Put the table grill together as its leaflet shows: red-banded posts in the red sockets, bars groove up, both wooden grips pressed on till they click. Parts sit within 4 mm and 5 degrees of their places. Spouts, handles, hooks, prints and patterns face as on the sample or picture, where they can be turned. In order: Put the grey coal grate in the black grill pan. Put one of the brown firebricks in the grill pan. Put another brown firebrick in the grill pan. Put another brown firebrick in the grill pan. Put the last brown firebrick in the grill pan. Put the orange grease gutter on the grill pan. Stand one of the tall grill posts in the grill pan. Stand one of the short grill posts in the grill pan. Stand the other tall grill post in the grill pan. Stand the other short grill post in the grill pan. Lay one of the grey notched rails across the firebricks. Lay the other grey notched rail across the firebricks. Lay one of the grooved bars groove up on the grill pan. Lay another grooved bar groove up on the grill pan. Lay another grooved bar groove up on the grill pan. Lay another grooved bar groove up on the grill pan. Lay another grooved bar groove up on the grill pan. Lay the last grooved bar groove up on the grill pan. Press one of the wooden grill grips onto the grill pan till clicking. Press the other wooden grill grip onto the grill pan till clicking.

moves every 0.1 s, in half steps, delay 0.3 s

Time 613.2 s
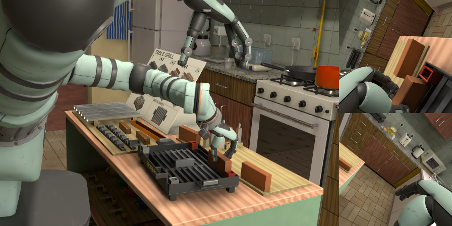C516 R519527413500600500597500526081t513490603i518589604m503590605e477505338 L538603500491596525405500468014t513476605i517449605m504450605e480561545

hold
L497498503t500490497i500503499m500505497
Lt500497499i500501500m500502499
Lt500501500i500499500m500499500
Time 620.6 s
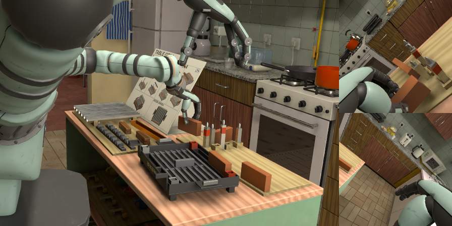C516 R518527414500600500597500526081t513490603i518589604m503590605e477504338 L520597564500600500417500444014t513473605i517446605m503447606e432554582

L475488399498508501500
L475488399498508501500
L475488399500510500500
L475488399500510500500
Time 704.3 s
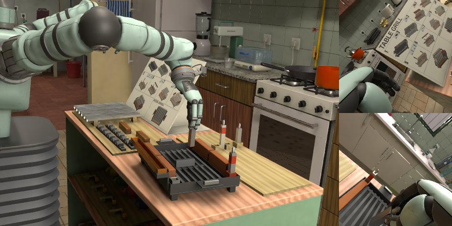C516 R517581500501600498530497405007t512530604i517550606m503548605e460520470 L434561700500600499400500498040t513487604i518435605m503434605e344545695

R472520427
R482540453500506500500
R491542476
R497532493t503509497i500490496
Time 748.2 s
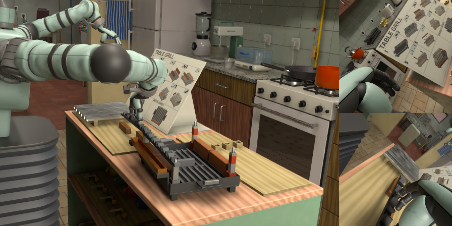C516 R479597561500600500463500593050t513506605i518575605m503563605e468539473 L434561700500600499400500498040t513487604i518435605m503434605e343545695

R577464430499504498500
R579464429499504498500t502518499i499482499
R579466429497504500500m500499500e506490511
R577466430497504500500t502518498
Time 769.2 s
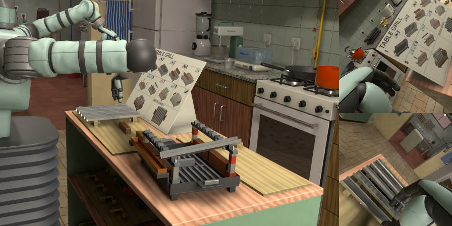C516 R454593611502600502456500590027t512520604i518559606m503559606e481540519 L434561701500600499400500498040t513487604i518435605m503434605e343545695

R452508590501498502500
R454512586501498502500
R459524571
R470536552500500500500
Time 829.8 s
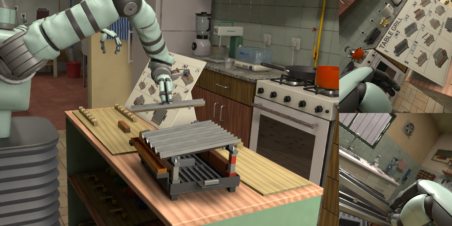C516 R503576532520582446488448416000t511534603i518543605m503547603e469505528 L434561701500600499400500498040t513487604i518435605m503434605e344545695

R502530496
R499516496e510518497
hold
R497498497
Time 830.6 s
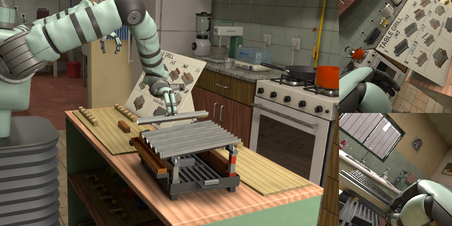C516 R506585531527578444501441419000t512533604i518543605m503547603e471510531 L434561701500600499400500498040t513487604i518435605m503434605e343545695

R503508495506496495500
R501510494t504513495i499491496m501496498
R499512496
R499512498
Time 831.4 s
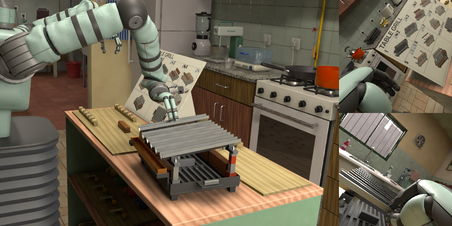C516 R506589531531579447502444417000t512533604i519542605m504546603e473513529 L434561701500600499400500498040t513487604i518435605m503434605e343545695

hold
R500498497
Rt504511496i498493497
R499500496t503508498i498495498m500498500
R499500496t503506498i499496498m500499500
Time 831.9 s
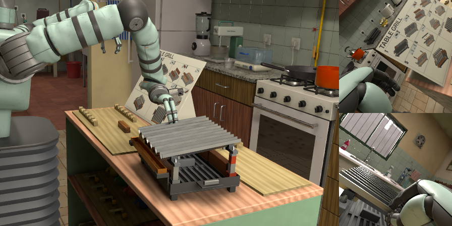C516 R506590531531579448502444417000t512533604i519542605m504546603e473514529 L434561701500600499400500498040t513487604i518435605m503434605e343545695

Rt502505499i499497499m500500501
Rt502504499
R499500498t501501500i500499500
R499498498t500499500i500500499m500500499
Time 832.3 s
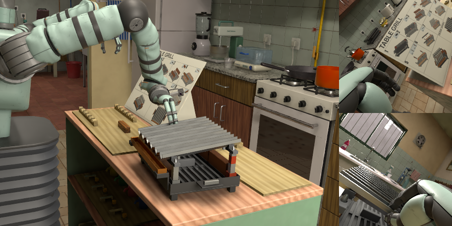C516 R506590531531579447502444417000t512533604i518543605m504547604e474514529 L434561701500600499400500498040t513487604i518435605m503434605e343545695

R497498500i500501500m500501500
R498498501t500498500i500502500m500502500
R497496503t500498500i500503500m500503500
R497494503t500494500i500508500m500506500
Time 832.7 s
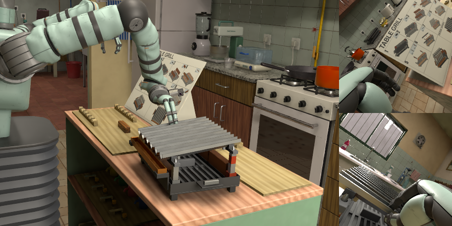C516 R506590531531579447502444417002t512531605i518544605m504547604e474514529 L434561701500600499400500498040t513487604i518435605m503434605e343545695

R497490500t500492500i500512500m500510500
R499486498m500511501
R499480498i500505500m500506501
R497474500m500500501
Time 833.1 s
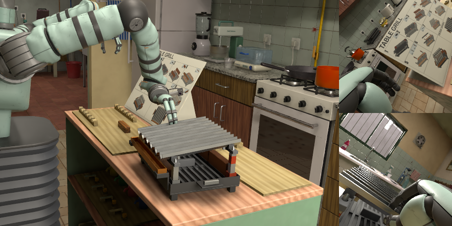C516 R506590532531579448502444417010t512528604i518549605m504552604e473514530 L434561701500600499400500498040t513487604i518435605m503434605e343545695

R493468508t501499500m500496500
R490466516502502499500t501496500i500503500m499500500
R484470528507510499500t501495500i500504500m500503500
R480476536512522498500i500504500
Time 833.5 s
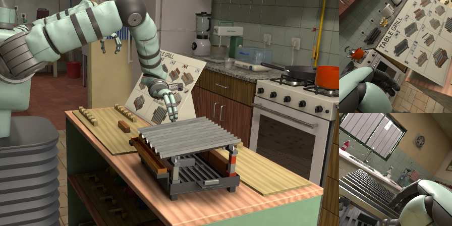C516 R506586532531579448502444417022t512523604i518557605m504559605e472511529 L434561701500600499400500498040t513487604i518435605m503434605e343545695

R481490533514528499500t500497500
R483504527516532497500
R482512522519534498500e514528499
R483512521519532498500e515528493
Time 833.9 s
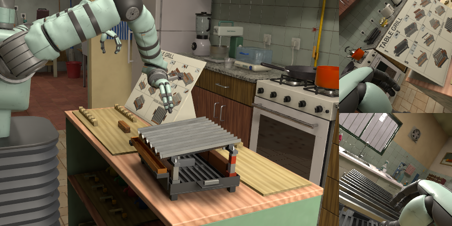C516 R502580540526582449492450414029t513518604i518560605m504561605e469508532 L434561701500600499400500498040t513487604i518435605m503434605e343545695

R483512521519532498500
R482512522519534498500
R482512522517534496500
R482512519517532496500
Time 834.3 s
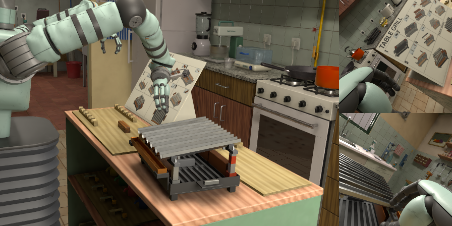C516 R498583546516588456469462413031t513518604i518561605m504561605e472512532 L434561701500600499400500498040t513487604i518435605m503434605e344545695

R482512519519532498500
R483512521519532498500
R483512521517532499500
R481512521519534498500e512528483
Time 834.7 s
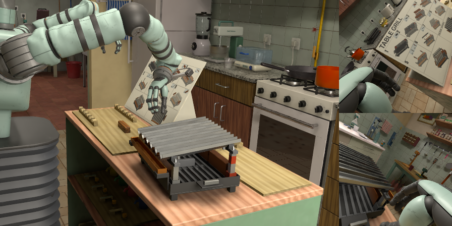C516 R494586551508593465447474419031t513518604i518561605m504561605e474517530 L434561701500600499400500498040t513487604i518435605m503434605e343545695

R481514521519534498500e510528474
R481512521519532498500e512534473
R481514521519532498500e512540470
R483512521519534498500e509540467
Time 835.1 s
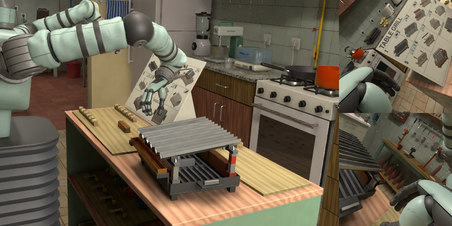C516 R490589557502597476428485432031t513518604i518561605m504561605e477523525 L434561701500600499400500498040t513487604i518435605m503434605e343545695

R481518521519534498500e509546470
R481524521519532498500e507550471
R483540517516528497500
R487554513513522500500
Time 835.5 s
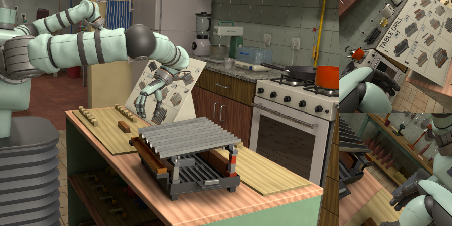C516 R487593563500599489413495451031t513518604i518561605m504561605e480531518 L434561701500600499400500498040t513487604i518435605m503434605e343545695

R492550506508512501500
R496536501
R499518498
hold
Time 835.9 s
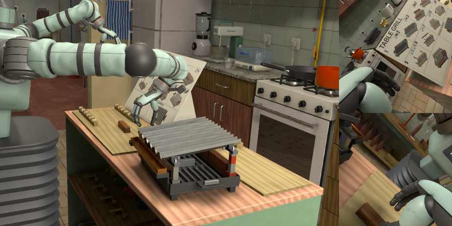C516 R484603567500600500405500468031t513518604i518561605m504561605e481542512 L434561701500600499400500498040t513487604i518435605m503434605e343545695

hold
R497496497
R497500497
R497512497499500498500
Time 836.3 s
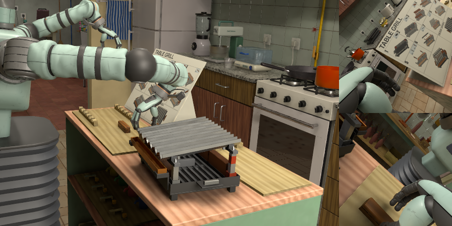C516 R484607568500600501405500469031t513518604i518561605m504561605e481546512 L434561701500600499400500498040t513487604i518435605m503434605e343545695

R497522500
R497526500
R497524497t500503500i500498500m500497500
R499514496t500506500i500495500m500495500
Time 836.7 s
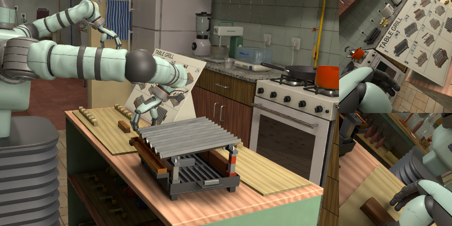C516 R483609567501600500405501469031t513518604i518561605m504561605e481546512 L434561701500600499400500498040t513487604i518435605m503434605e343545695

Rm500495500
Rt500505500i500495500m500495500
Rt500504500i500495500m500495500
Rt500504500i500495500m500495500
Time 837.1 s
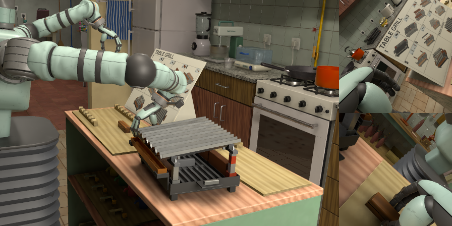C516 R483614567501600500405501469025t513521604i518558605m504558605e481549512 L434561701500600499400500498040t513487604i518435605m503434605e343545695

Rt500499500i500499500m500499500
Rt501511497i499494498m500497498
Rt502522492i499488495m500494497
Rt503530487i499483493m500491496
Rt503528488
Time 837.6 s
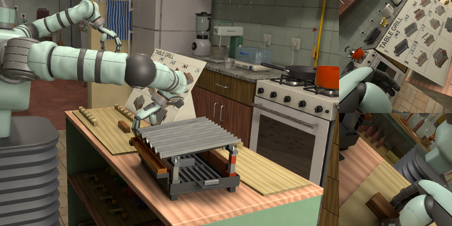C516 R483614567501600500405501469018t513523605i518554606m504554606e481549512 L434561701500600499400500498040t513487604i518435605m503434605e343545695

Ri499482493m500490496
hold
hold
R499494498
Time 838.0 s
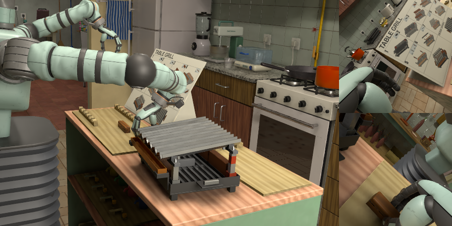C516 R483614567501600500405501469015t513526604i518553605m504553605e481549512 L434561701500600499400500498040t513487604i518435605m503434605e343545695

R499480498
R499466496500496500500
R504454489500484500500
R509448482500472500500
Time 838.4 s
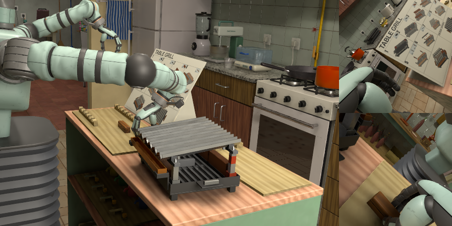C516 R483613567501600500405501469015t513526604i516553605m503553605e481549512 L434561701500600499400500498040t513487604i518435605m503434605e343545695

R514456476500458500500
R517470471500448500500
R521480468498444501500t502527488
R522482467498444501500
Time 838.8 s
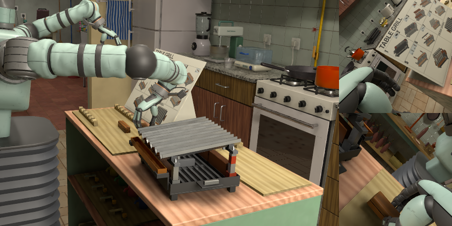C516 R485605566501600500409501458015t513526604i516553605m503553605e481542512 L434561701500600499400500498040t513487604i518435605m503434605e343545695

R519482467499442498500
R519482467499442498500
R519482467500444500500
R521484468500444500500
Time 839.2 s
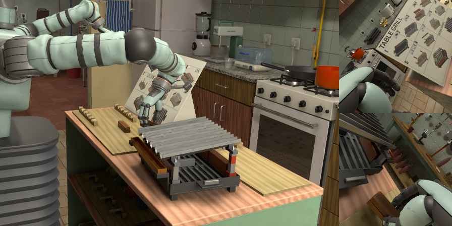C516 R489600559500600500433500425015t513526604i516553605m503553605e480532514 L434561701500600499400500498040t513487604i518435605m503434605e343545695

R521484468499442498500
R519482467499442498500t501527488i501481492
R519482467500442500500
R521486468500444500500
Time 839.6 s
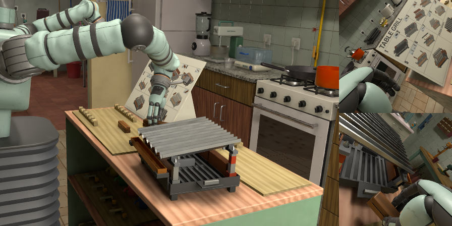C516 R494597553500600500471500404015t513526604i516553605m503553605e478524513 L434561701500600499400500498040t513487604i518435605m503434605e343545695

R519500469500450500500i498483493
R516516475500456500500
R510526484499472498500
R502528493
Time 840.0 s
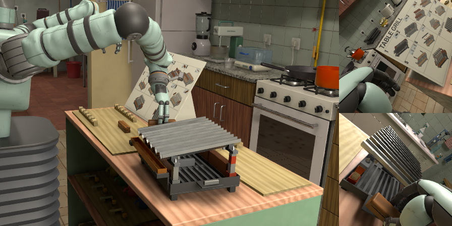C516 R499594546500600500515500401015t511526604i520552605m503554605e475517506 L434561701500600499400500498040t513487604i518435605m503434605e343545695

R497516497
R499504498
Rt505527488i498483493m501488495
hold
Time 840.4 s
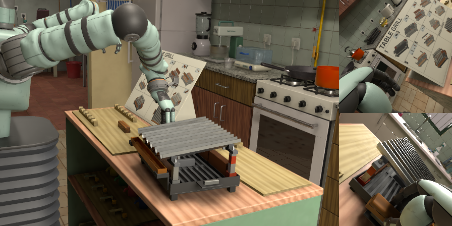C516 R501599542501600499536499407015t511526604i519552605m503554605e475518503 L434561700500600499400500498040t513487604i518435605m503434605e344545695

hold
hold
hold
R499496496
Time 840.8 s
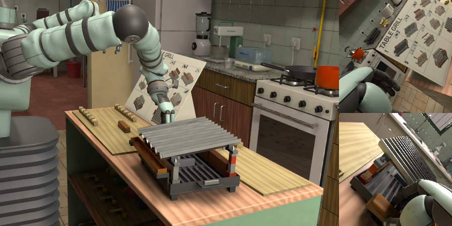C516 R501600542501600499536499407015t511526604i518553605m504554605e475519503 L434561701500600499400500498040t513487604i518435605m503434605e343545695

hold
hold
R499498498
Rt506527488
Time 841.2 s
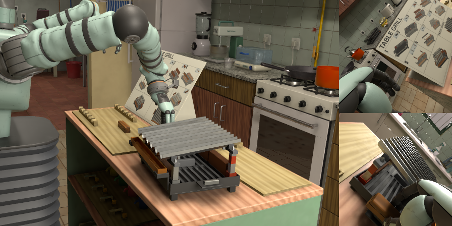C516 R501600542501600500536499407015t511526604i518553605m504554605e475519503 L434561701500600499400500498040t513487604i518435605m503434605e344545695

R500500500498502501500
R501502502497508503500
R503504503496510501500
R500506500
R499508498
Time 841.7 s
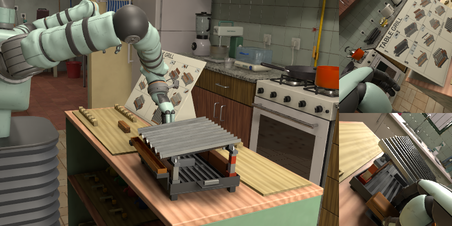C516 R501600542500600499535499406015t513526604i517553605m504553605e475519503 L434561701500600499400500498040t513487604i518435605m503434605e343545695

R497508497
R499508496
R499512496
R499516496
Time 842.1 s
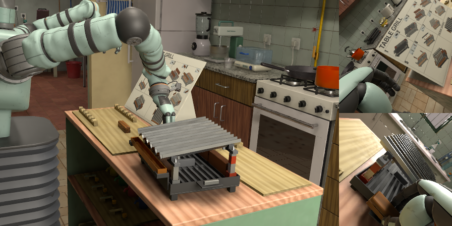C516 R502602543500600497531497405015t514526604i517553605m504552605e476520506 L434561701500600499400500498040t513487604i518435605m503434605e343545695

R500520497t502527488m499490496
R500522497
R499522496
R499514498
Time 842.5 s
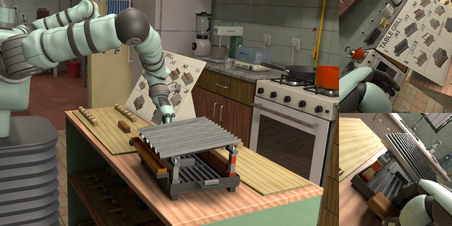C516 R502603543500600497531497405015t514525604i517552605m504553605e476521506 L434561701501600499400500498040t513487604i518435605m503434605e344545695

R499516498
R500520497
R500522497
R500526497
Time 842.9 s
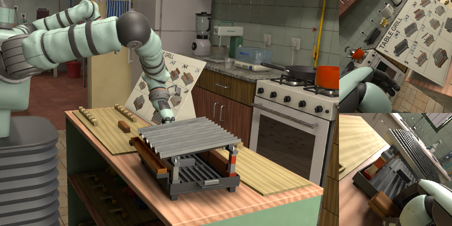C516 R502605543500600497531497405015t512526604i517553605m502554605e477523507 L434561701500600499400500498040t513487604i518435605m503434605e344545695

R500530497
R503500497
R502500499
hold
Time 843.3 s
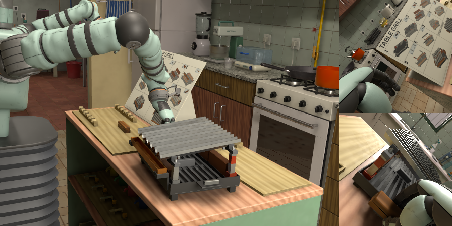C516 R502606543501600497531497405015t512526604i517552604m502553604e477523507 L433561701501600499400501498040t513487604i518435605m503434605e344545695

hold
hold
hold
R499496498
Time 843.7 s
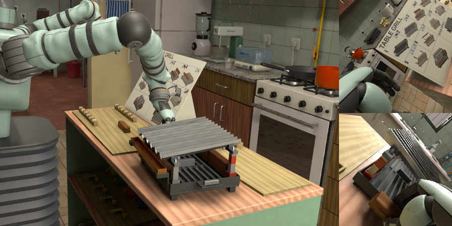C516 R502606543500600497531497405015t512526604i517552604m502553605e477523507 L434561701500600499400500498040t513487604i518435605m503434605e344545695

R499492498
hold
hold
hold
Rt502515495i500491497m501495498
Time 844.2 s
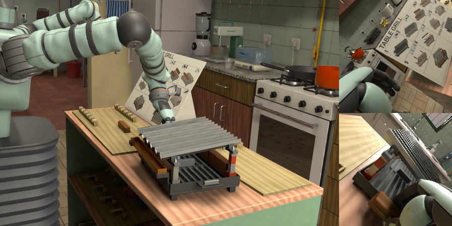C516 R502605543500600497531497405015t512526604i517553605m502553605e477523507 L434561701500600499400500498040t513487604i518435605m503434605e344545695

Rt499500500i500499500m500499500
Rt500499500i500501500m500501500
Rt500499500i500502500m500502500
Rt500499500i500502500m500502500
Rt500498500i500502500m500503500
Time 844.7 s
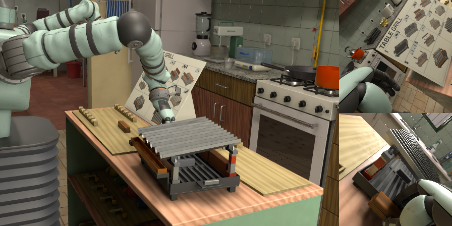C516 R502605543500600497531497405016t512525604i517553605m503554605e477522506 L434561701500600499400500498040t513487604i518435605m503434605e343545695

Rt500496500i500503500m500503500
Rt500497500
Rt501497500
Rt501499500m501501500
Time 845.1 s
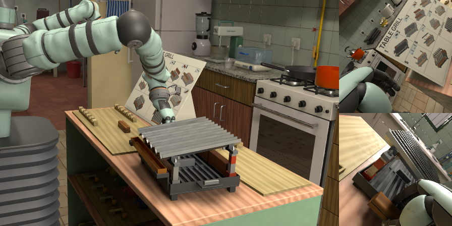C516 R502605543500600497531497405022t512522604i517556605m502557606e477522506 L434561701500600499400500498040t513487604i518435605m503434605e343545695

R499490498
R499474498i500501500
R493458503500506500500
R484444515500514500500
R474450534500528500500t500498500i500502500m500502499
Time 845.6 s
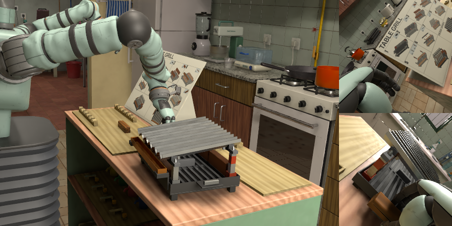C516 R502604543500600497531497405027t512519604i517558605m503559606e477522506 L434561701500600499400500498040t513487604i518435605m503434605e343545695

R460474553500544500500
R450494566500552500500m500502500
R448502570502554499500
R449504567503554500500
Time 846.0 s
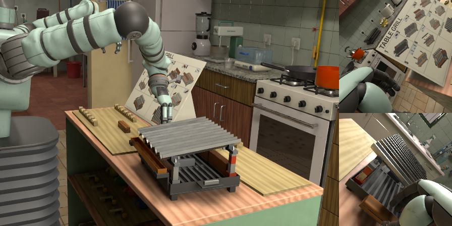C516 R499594547500600497520497402028t512519604i518559605m503559605e475517509 L434561700500600499400500498040t513487604i518435605m503434605e343545695

R447506565503556500500
R447506565502556499500
R447506565502554499500
R447508568503554500500
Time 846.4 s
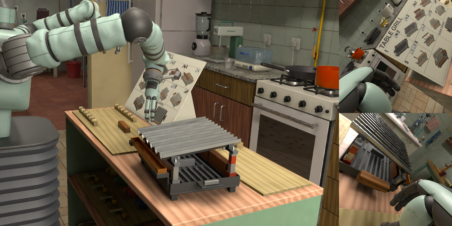C516 R488594562500600498480498402031t512518604i518561605m503562605e477522522 L434561701500600499400500498040t513487604i518435605m503434605e344545695

R449508567503556500500
R449506567503556500500e501562527
R449506567503554500500
R454516560502550499500
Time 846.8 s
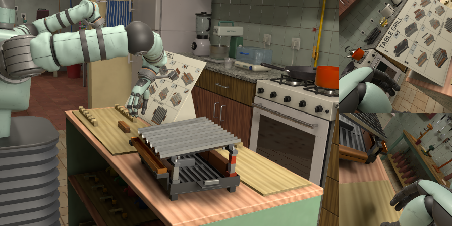C516 R476596578500600499442499419031t512518604i518561605m503562605e478531531 L434561701500600499400500498040t513487604i518435605m503434605e343545695

R462532548502542499500
R475540530504528499500
R489536512
R496522501502504499500
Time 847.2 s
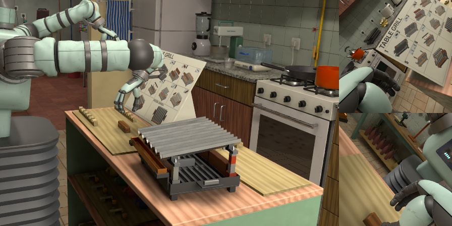C516 R466598593500600499415499448031t512518604i518561605m503562605e478544537 L434561701500600499400500498040t513487604i518435605m503434605e343545695

R497508497
hold
hold
R499508496501498502500
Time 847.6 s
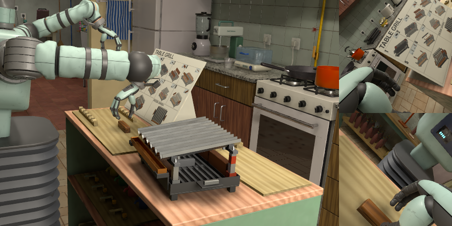C516 R462606597500600500409500459031t512518604i518561605m503562605e477551538 L434561701500600499400500498040t513487604i518435605m503434605e343545695

R499518496
R499522496
R499524496
R499522498
